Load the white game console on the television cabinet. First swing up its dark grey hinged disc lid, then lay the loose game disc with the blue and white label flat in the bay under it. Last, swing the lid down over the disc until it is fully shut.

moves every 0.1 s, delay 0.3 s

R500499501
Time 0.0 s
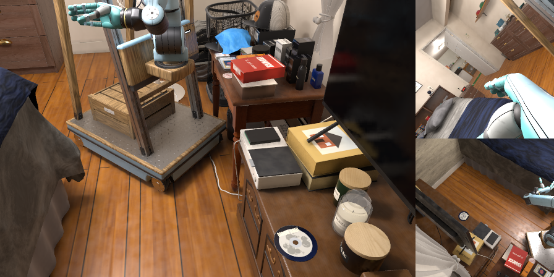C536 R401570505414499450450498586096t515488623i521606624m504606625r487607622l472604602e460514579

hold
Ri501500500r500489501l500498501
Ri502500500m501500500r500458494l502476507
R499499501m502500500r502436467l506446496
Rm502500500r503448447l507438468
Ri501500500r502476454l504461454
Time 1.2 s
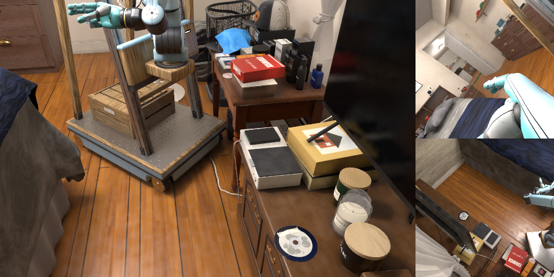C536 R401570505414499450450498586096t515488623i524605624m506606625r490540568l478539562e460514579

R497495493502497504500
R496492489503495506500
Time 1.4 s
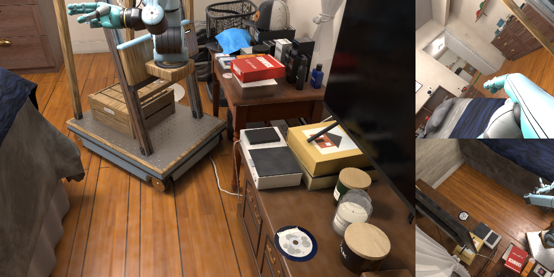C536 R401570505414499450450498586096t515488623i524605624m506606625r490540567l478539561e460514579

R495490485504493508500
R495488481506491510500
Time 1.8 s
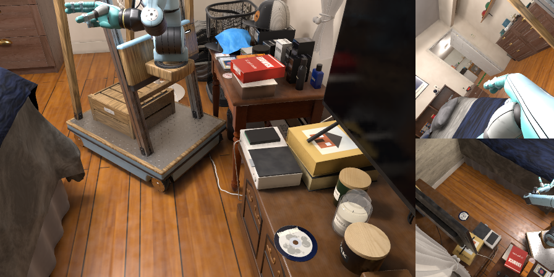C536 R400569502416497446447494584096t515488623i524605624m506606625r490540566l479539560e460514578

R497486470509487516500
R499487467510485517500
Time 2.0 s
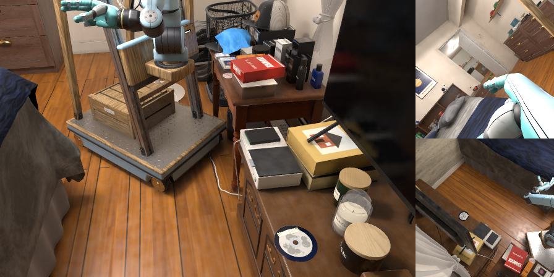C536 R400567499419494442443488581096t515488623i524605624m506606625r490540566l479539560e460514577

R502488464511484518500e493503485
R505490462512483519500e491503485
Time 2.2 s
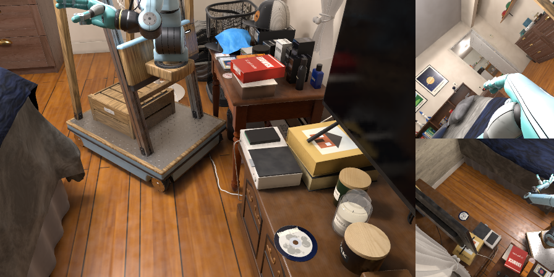C536 R399564494423491437439480577096t515488623i524605624m506606625r490540566l479539560e459514576

R508492461513482520500e489503484
R512496460514480521500e489504484
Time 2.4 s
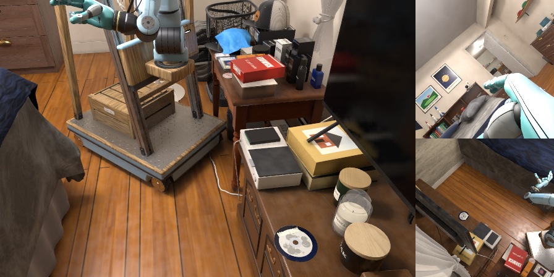C536 R399562488430487430436470570096t515488623i524605624m506606625r490540566l479539560e459515573

R515500460515479522500e488504484
R519505460516478522500e487505483
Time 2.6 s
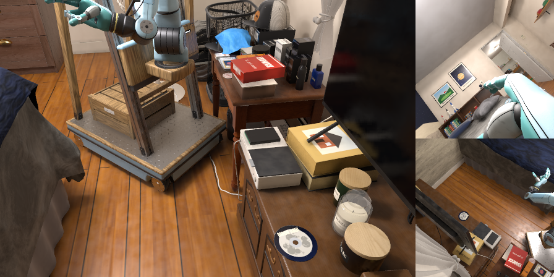C536 R400561482438485423433459562096t515488623i524605624m506606625r490540566l479539560e458515571

R522510462516478522500e486505483
R526515465516477522500e484506483
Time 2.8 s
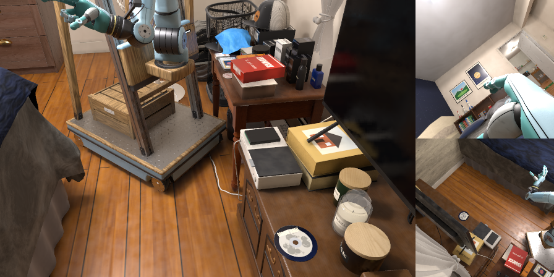C536 R403560475448485416433446551096t515488623i524605624m506606625r490540566l479539560e456516568

R528520469515476522500e483506484
R530525473515476522500e482507485
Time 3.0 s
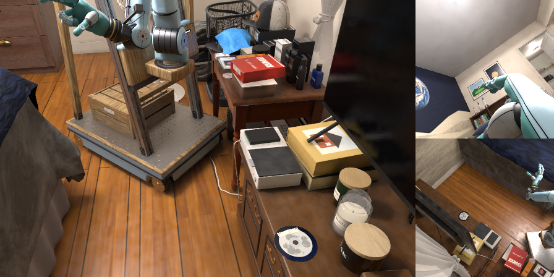C536 R406561468460487409435434538096t515488623i524605624m506606625r490540566l479539560e454516566

R532529478515475521500e481507486
R534533484514475520500e480507487
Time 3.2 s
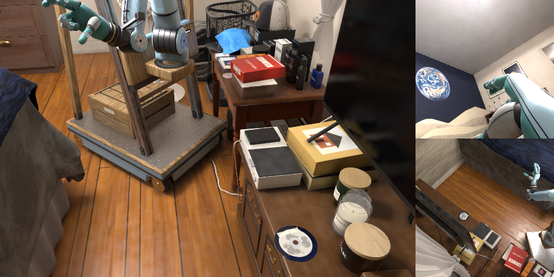C536 R411564462473491404440424524096t515488623i524605624m506606625r490540566l479539560e452517563

R534534490513475519500e479507488
R534536496512475518500e478507489
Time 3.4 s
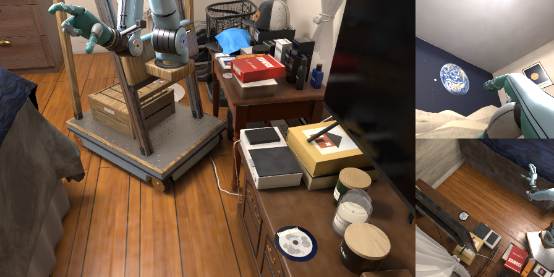C536 R416568457486497401447416510096t515488623i524605624m506606625r490540566l479539560e449518560

R533538502511475517500e478507490
R532539507511476515500e478508491
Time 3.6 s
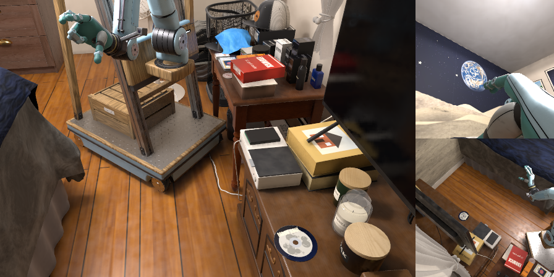C536 R422574454500504400456410497096t515488623i524605624m506606625r490540566l479539560e446519558

R530539511510476514500e478508492
R529537515509477512500e478508493
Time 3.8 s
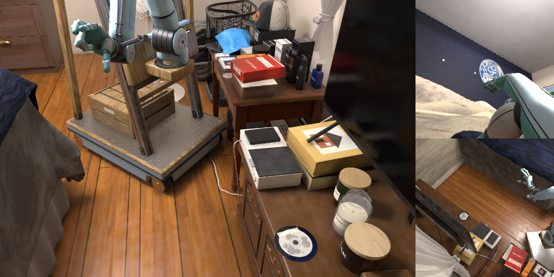C536 R428580453512511401467407485096t515488623i524605624m506606625r490540566l479539560e443521556

R526535518508478511500e479508494
R524532521507480509500e480507495
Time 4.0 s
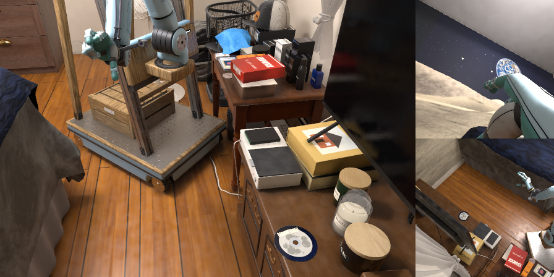C536 R434587455524518405477406476096t515488623i524605624m506606625r490540566l479539560e439522555

R521528522506481508500e482507497
R519525522505483507500e483506497
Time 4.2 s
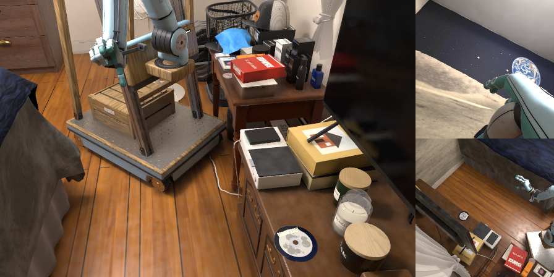C536 R439593457534525409487406469096t515488623i524605624m506606625r490540566l479539560e436523553

R516521521504485506500e485506498
R513518519503487505500e487505499
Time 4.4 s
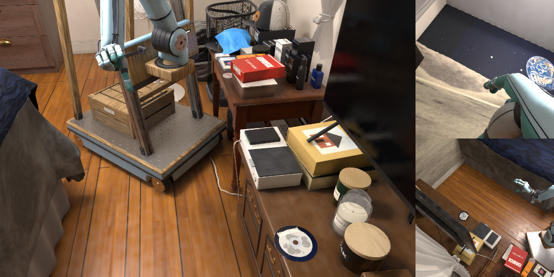C536 R443598460542530414495407465096t515488623i524605624m506606625r490540566l479539560e433524552

R510514517502489504500e489505499
R508511514502491504500e492504499
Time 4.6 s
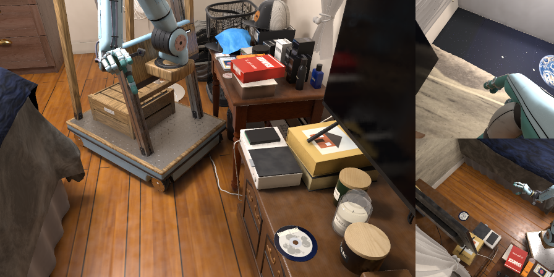C536 R446603464548534419502407462096t515488623i524605624m506606625r490540566l479539560e430525552

R506507511501493503500e494502500
R504504507
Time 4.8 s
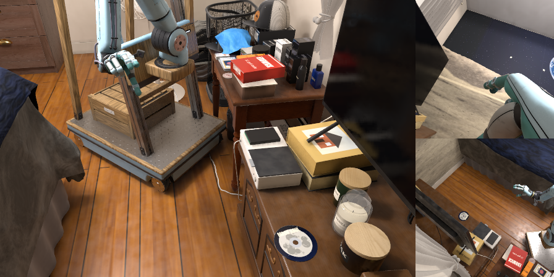C536 R448606467553537423508408461096t515488623i524605624m506606625r490540566l479539560e428526552

hold
R501500502
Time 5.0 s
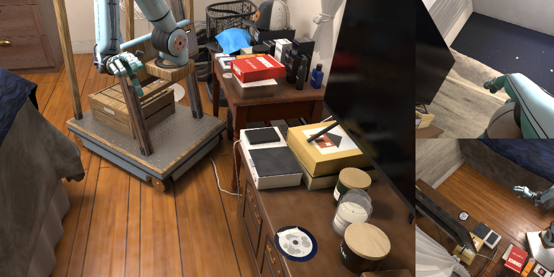C536 R450608469556539426511409461096t515488623i524605624m506606625r490540566l479539560e426527551

hold
hold
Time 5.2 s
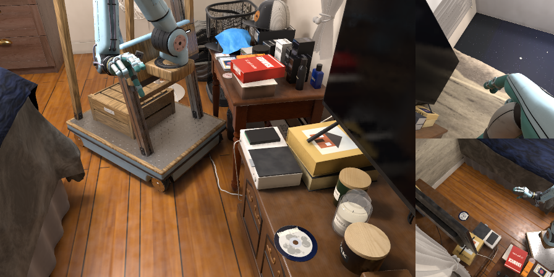C536 R450609470557539428513409461096t515488623i524605624m506606625r490540566l479539560e425527551

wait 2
R500498502
hold
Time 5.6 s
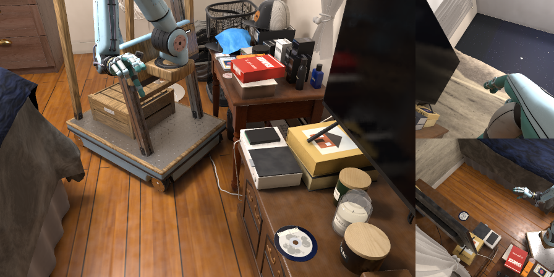C536 R451609470557539428513409461096t515488623i524605624m506606625r490540566l479539560e425527551

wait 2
R502500501500499500500i500498501
R512509499501498501500t500503501i500493501m500496500
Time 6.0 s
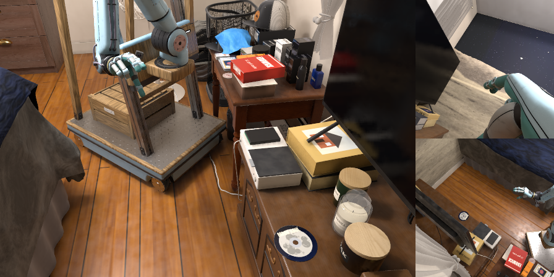C536 R451609471557539428513409461096t515488623i524605624m506606625r490540566l479539560e425527552

R525520497502496503500t500507501i500490501m500493500
R539532494503494505500t500510501i500489500m500490500
R548539492503493507500t500511501i500490500m500489500
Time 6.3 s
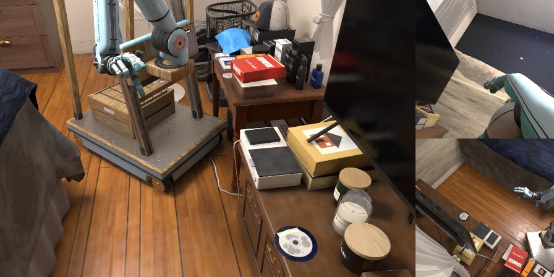C536 R451609471557540428513409461096t515488623i524605624m506606625r490540566l479539560e425527552

R554543491503492508500t500511500i500490500m500489500
R556545491503491508500t500511500i500489500m500489500
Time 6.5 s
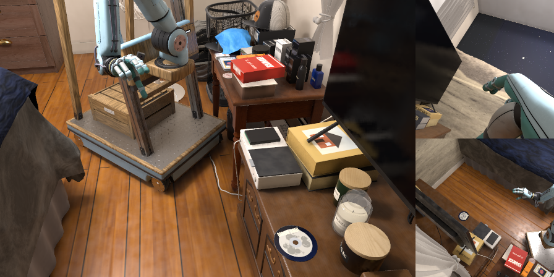C536 R454611470558541429515410460095t515491624i524598626m506603625r490540566l479539560e425528549

R557546492503491508500t500511500i500489500m500489500
R557546492504491507500t500511500i500489500m500489500
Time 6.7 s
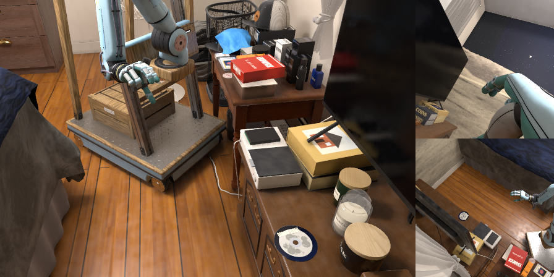C536 R461617469559544432520411459081t515498624i524592625m506596625r490540566l479539560e425531544

R557546492504492507500t500511500i500494500m500489500e511530456
R556545491504492508500t500510500i500495500m500490500
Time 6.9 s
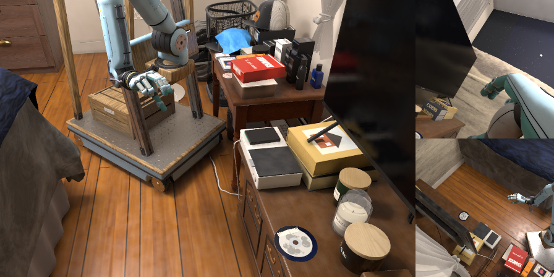C536 R470625468560548436525412459068t515504625i524585626m506589625r490540566l479539560e425534537

R557545491503492508500t500503500i500496500m500495500
R557546491503491508500t500503500m500497500
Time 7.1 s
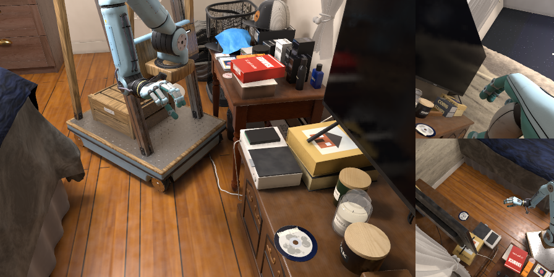C536 R479632466561551440531414459055t515511625i524579626m506582625r490540566l479539560e427539530

R557546491503491508500m500498500
R557546492504491508500t501511498i500495499m500494499r500501498l500500498
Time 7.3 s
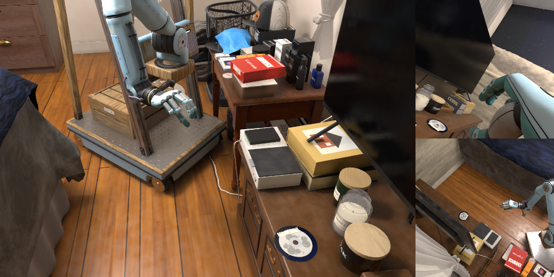C536 R488640465562555444536417458043t515517625i524575626m506576625r490540566l479539560e429544523

R556545492504492508500t500502500i500500499m500499500r500501500l500500499
R554543492503492507500i500501500
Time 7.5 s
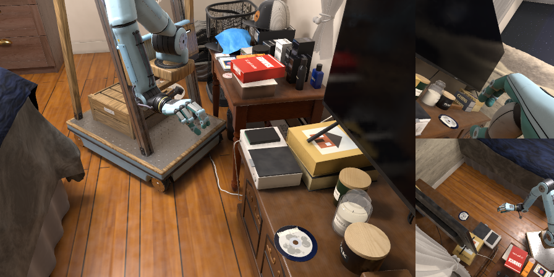C536 R497648464562559448542419459040t515518625i524573626m506574625r490540566l479539560e432549516

R547537493503494506500r500500501l500500501
R538530494502495505500
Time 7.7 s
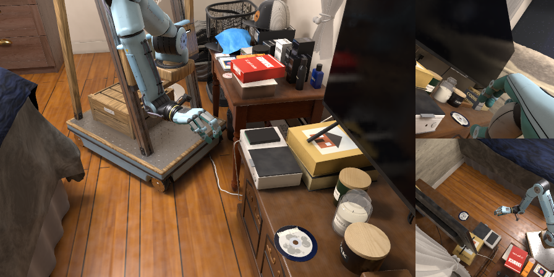C536 R506656462562562452547422459035t515521624i524571625m506572625r490540566l479539560e437554510

R524518497
R512509499
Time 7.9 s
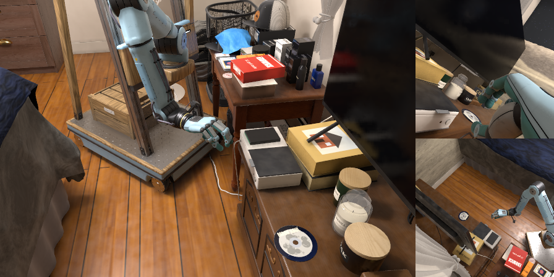C536 R515663461561566456552425460033t515523624i524571625m506571625r490541566l479539559e443559505

R504502500500499501500
hold
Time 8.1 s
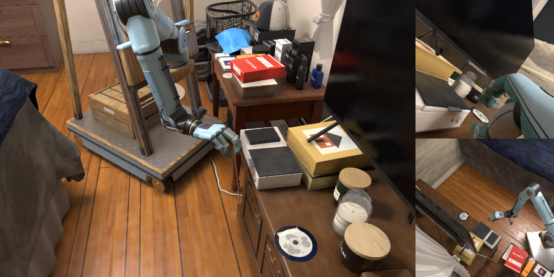C536 R522669460561568459556427461035t515522625i524572625m506572625r490540566l479539560e447564501

hold
hold
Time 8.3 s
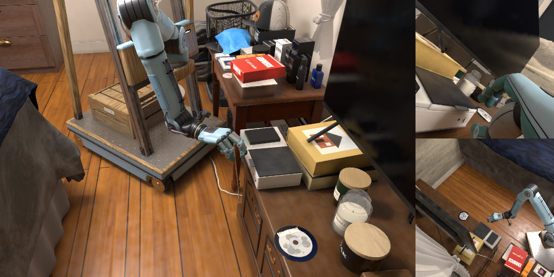C536 R525671460560569460557428461036t515521625i524572625m506572625r490540566l479539560e449566500

R509504498499500499500
R519510495498499498500
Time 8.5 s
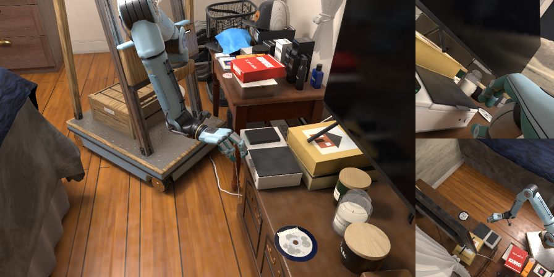C536 R525672459560570460558428461036t515521625i524572625m506572625r490540566l479539560e449566500

R526513493498499497500
R528511494
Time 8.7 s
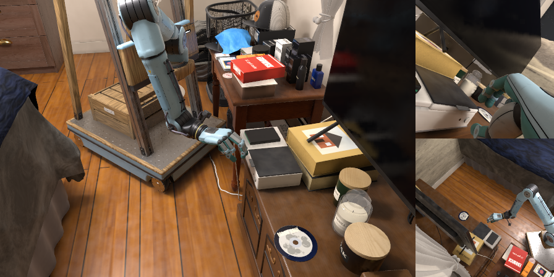C536 R525672459560570461558428461036t515521625i524572625m506572625r490540566l479539560e450566500

R526506496e512514492
R523501499
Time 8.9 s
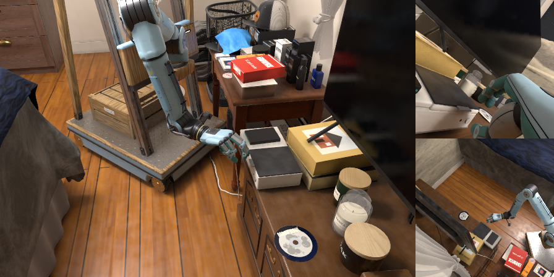C536 R527673459561569460557427462036t515521625i524572625m506572625r490540566l479539560e451568498

R516490500
R509479501499499500500
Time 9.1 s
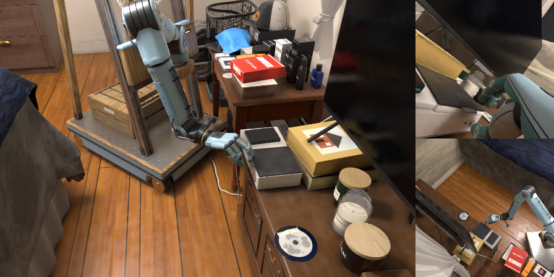C536 R532675457562568460557426463036t515521625i524572625m506572625r490540566l479539560e453571496

R507468501500497501500
R510461502501494502500
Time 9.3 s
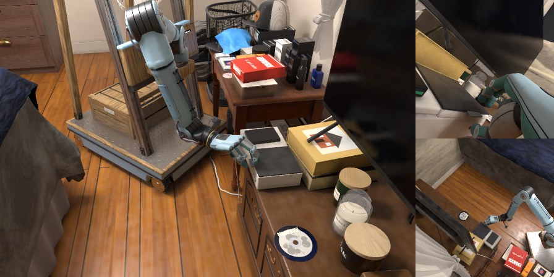C536 R536676457562567460556426463036t515521625i524572625m506572625r490540566l479539560e455573495

R517454502502492504500
R522449502504492507500
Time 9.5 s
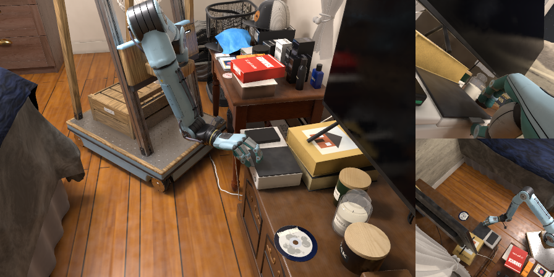C536 R538674457562567460556426463036t515521625i524572625m506572625r490540566l479539560e456571496

R528448503505491509500
R533448504505492510500
